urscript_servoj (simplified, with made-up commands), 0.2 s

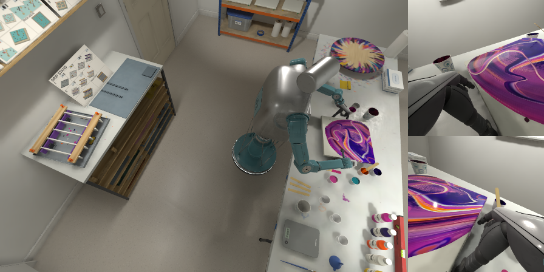R joints 30 24 -26 79 42 -49 22, 569 -183 24, 0 42 -91, 100 1 0, 72, tips 15 -12 123, 15 106 124, 6 43 74. L joints 31 29 -31 79 45 -46 25, 568 198 24, 0 -42 -91, -100 0 0, 72, tips 15 12 123, 15 -105 124, 6 -43 74. Torso joints 322. Base. Camera -312 -871 1430, -12 43 -89, 98 22 -3
right: servoj([0.5215, 0.4207, -0.4465, 1.3748, 0.7258, -0.8578, 0.3844])
right: rq_move(65)
right: set_thumb([0.015, -0.012, 0.123])
right: set_index([0.015, 0.106, 0.124])
right: set_middle([0.006, 0.043, 0.074])
left: servoj([0.5482, 0.5098, -0.5413, 1.3772, 0.7918, -0.7980, 0.4382])
left: rq_move(65)
left: set_thumb([0.015, 0.012, 0.123])
left: set_index([0.015, -0.105, 0.124])
left: set_middle([0.006, -0.043, 0.074])
set_torso([0.322])
set_base([0.000, 0.000, 0.0000])

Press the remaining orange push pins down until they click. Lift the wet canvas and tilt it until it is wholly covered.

right: servoj([0.5184, 0.4019, -0.4548, 1.3486, 0.7119, -0.8326, 0.3795])
right: rq_move(64)
left: servoj([0.5461, 0.4900, -0.5483, 1.3519, 0.7779, -0.7775, 0.4341])
left: rq_move(64)
left: set_thumb([0.015, 0.013, 0.123])
